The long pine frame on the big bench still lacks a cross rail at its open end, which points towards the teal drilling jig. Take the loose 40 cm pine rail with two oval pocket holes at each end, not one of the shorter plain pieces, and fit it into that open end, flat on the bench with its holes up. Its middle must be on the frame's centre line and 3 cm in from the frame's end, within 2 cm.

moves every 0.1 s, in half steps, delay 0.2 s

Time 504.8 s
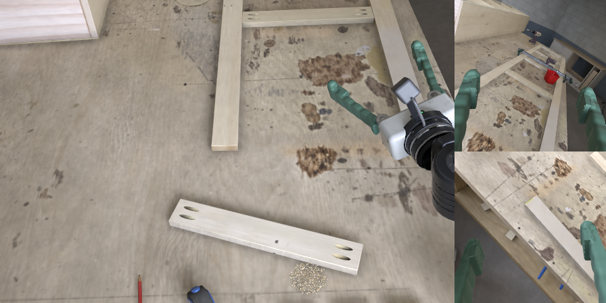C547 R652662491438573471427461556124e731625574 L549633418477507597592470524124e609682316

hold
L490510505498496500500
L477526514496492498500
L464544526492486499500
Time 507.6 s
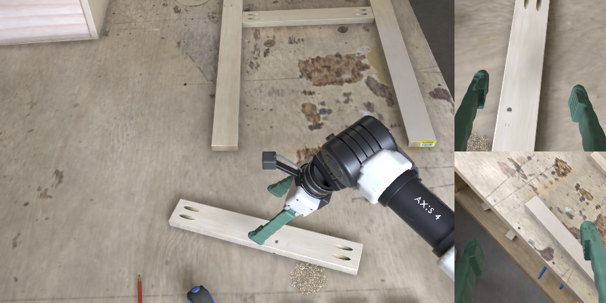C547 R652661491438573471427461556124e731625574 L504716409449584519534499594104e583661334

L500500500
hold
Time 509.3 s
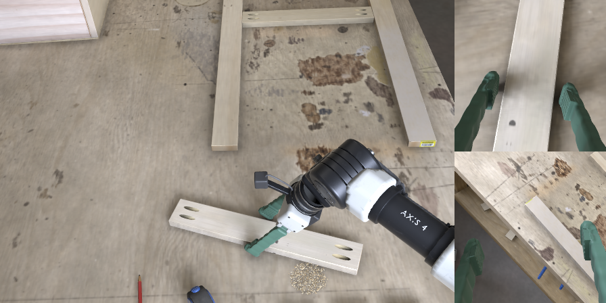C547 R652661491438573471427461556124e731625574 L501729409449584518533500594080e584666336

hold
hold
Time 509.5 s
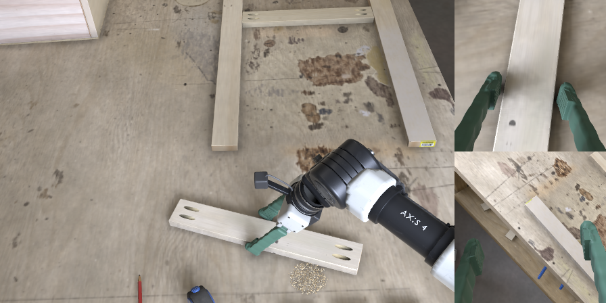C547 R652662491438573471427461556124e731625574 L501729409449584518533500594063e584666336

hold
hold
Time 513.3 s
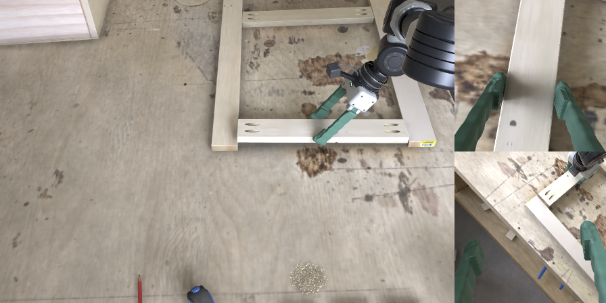C547 R652662491438573471427461556124e731625574 L539725478443582501502500600062e574625416

L502514500500500496500
L502516500500500496500
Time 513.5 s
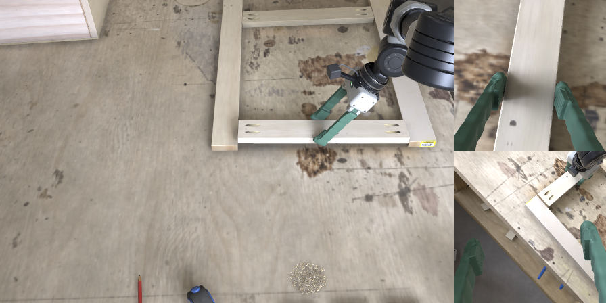C547 R651662491438573471427461556124e731625574 L539726478444583501502500600062e574625415

L500516500
L500512500
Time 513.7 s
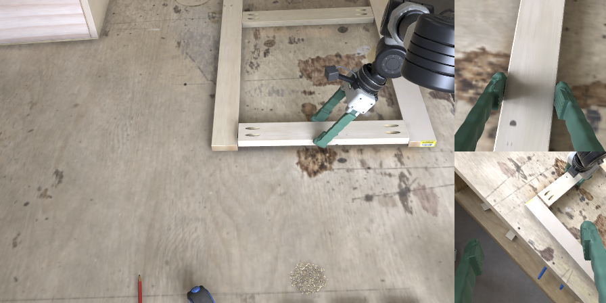C547 R652662491438573471427461556124e731625574 L539728477445584501502500600062e574627415

L500506500
hold
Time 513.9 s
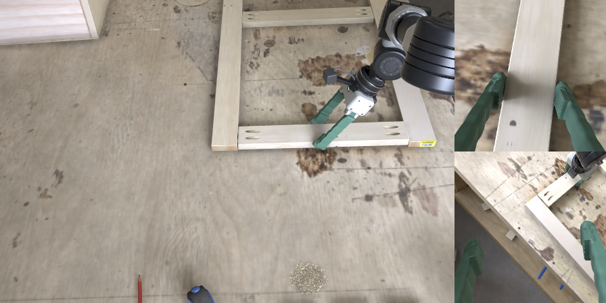C547 R652662491438573471427461556124e731625574 L538729478446584501502500600062e574628416

L500502500500500498500
hold
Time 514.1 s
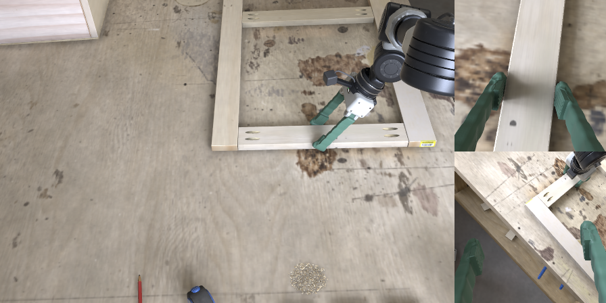C547 R652661491438573471427461556124e731625574 L538730478445584501502500600062e574628416

L500502500500500498514
hold
hold
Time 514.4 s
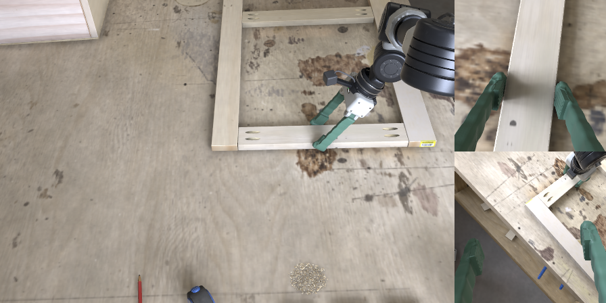C547 R652661491438573471427461556124e731625574 L539730478445584501502500600063e574628415

L498500500500500500500
L500496500500500500528
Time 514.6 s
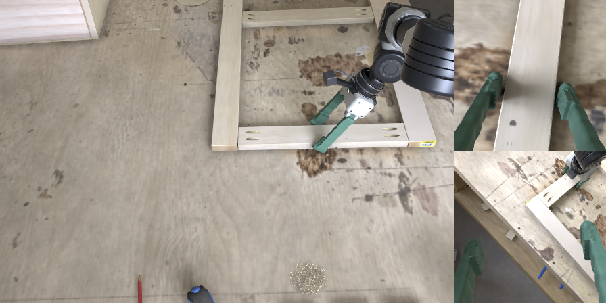C547 R652662491438573471427461556124e731625574 L538730478446584501502500600076e574628415

L502476500
L506452499500500500540e501464494
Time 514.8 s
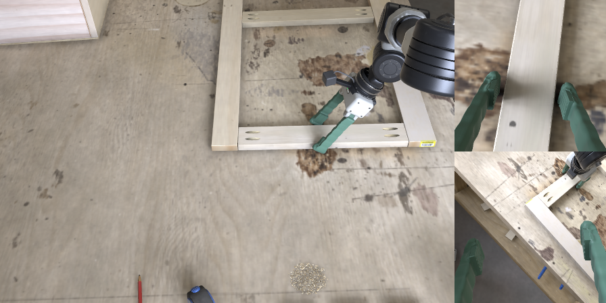C547 R652662491438573471427461556124e731625574 L538730478446584501502500600084e574628415

Re500500500 L516428498e510434499
L528412499e519414504
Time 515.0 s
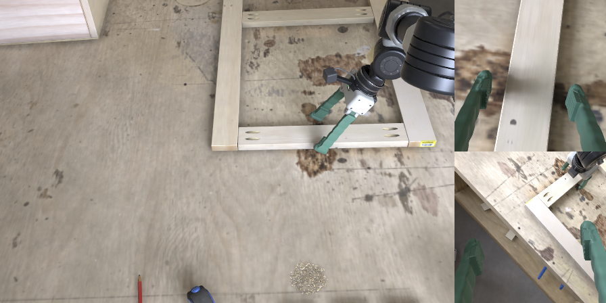C547 R652662491438573471427461556124e731625574 L539725478446584501502500600111e574624415

L540408500e527404505
L548414499e533406509
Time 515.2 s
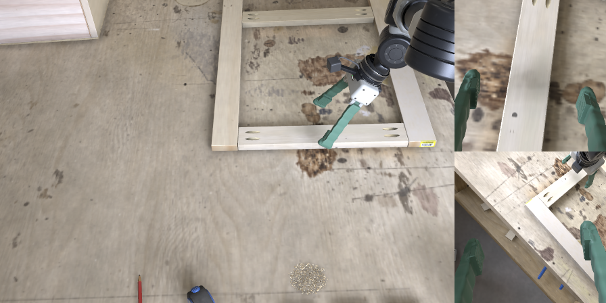C547 R652662491438573471427461556124e731625574 L542715477446584502502499600124e576615415

L546430497e529428505
L538448498e520454502
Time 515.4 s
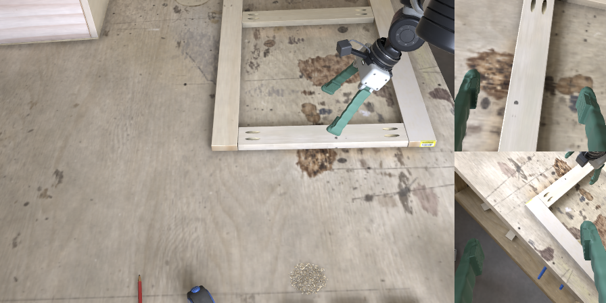C547 R652662491438573471427461556124e731625574 L547706477445584502502499600124e579605415

L522472498
hold
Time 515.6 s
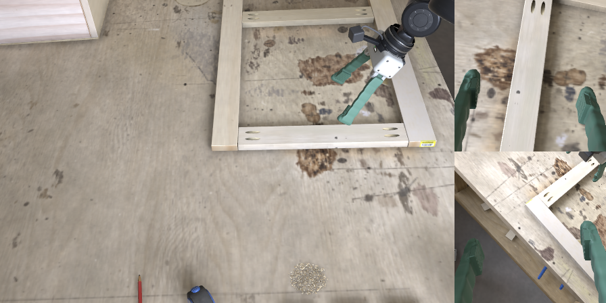C547 R652662491438573471427461556124e731625574 L551700477445584502502499600124e581600415

L500500502
hold
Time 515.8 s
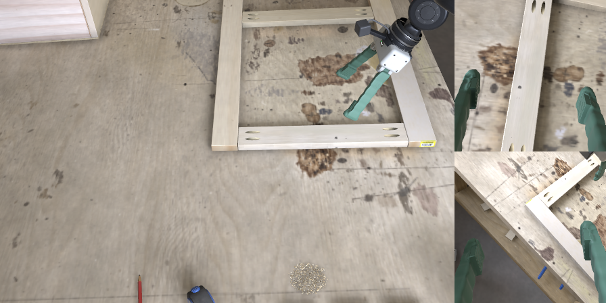C547 R652661491438573471427461556124e731625574 L552699477446584502502499600124e582599415

hold
hold
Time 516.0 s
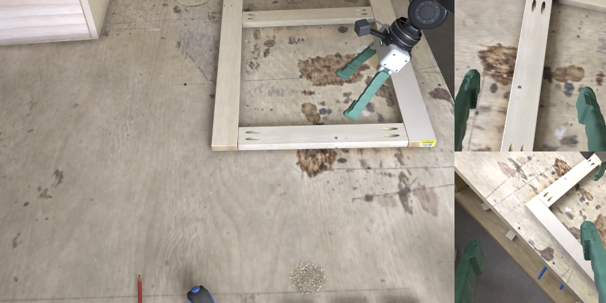C547 R652662491438573471427461556124e731625574 L552699477446584501502500600124e582599415

hold
hold
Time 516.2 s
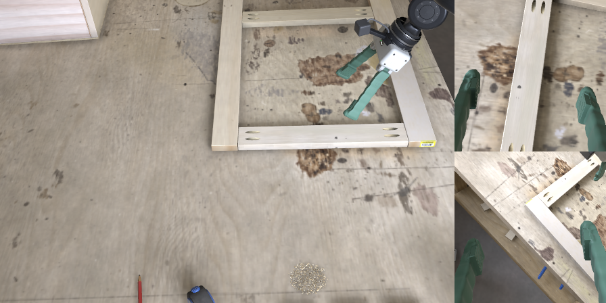C547 R652661491438573471427461556124e731625574 L552699477446584501502500600124e582599416

hold
hold
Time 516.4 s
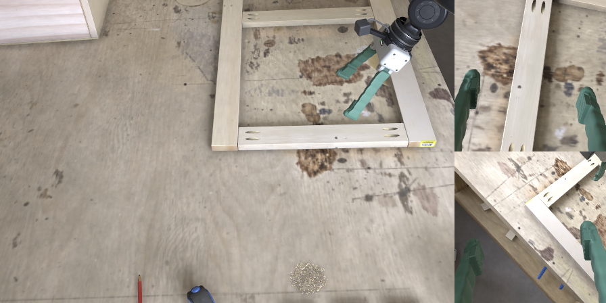C547 R652662491438573471427461556124e731625574 L552699477446584501502500600124e582599416

hold
hold
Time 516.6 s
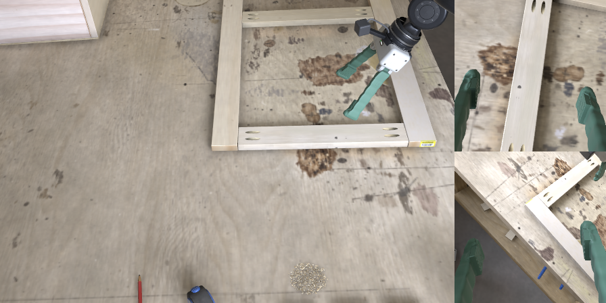C547 R652662491438573471427461556124e731625574 L552699477446584501502500600124e582599416

hold
hold
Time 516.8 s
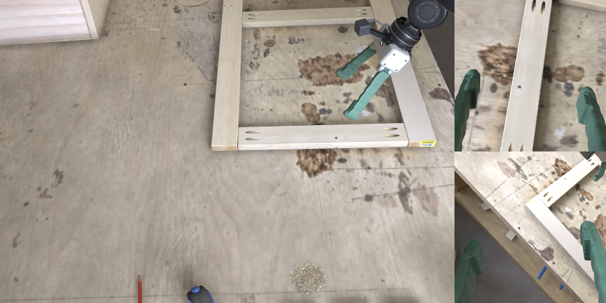C547 R652662491438573471427461556124e731625574 L552699477446584501502500600124e582599416

done
